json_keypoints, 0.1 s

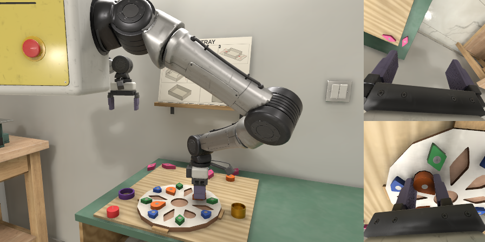R 237 -399 895, 0 0 -100, -100 6 0, 36. L 442 -76 1166, 0 0 -100, 0 100 0, 94. Base. Camera -552 -378 1290, 98 6 -18, 6 -100 1
{"right": {"points": [237.2, -399.1, 1015.2, 264.8, -400.7, 895.2, 209.4, -397.3, 895.2]}, "left": {"points": [442.3, -75.7, 1285.9, 442.2, -18.7, 1165.9, 442.3, -132.7, 1165.9]}, "base": [0.0, 0.0, 0.000]}

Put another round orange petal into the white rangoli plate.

{"right": {"points": [237.0, -399.6, 1011.3, 247.3, -400.2, 891.3, 226.8, -398.9, 891.3]}}
